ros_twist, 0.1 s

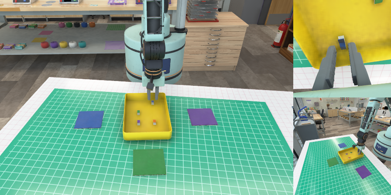R 456 -39 19, 0 0 -100, -1 -100 0, 20. Camera 1219 -98 581, -81 4 -58, 4 100 0

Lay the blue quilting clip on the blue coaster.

twist: {linear: {x: 0.003, y: -0.003, z: -0.039}, angular: {x: 0.00, y: 0.00, z: 0.00}}
gripper: {position: 0.020}
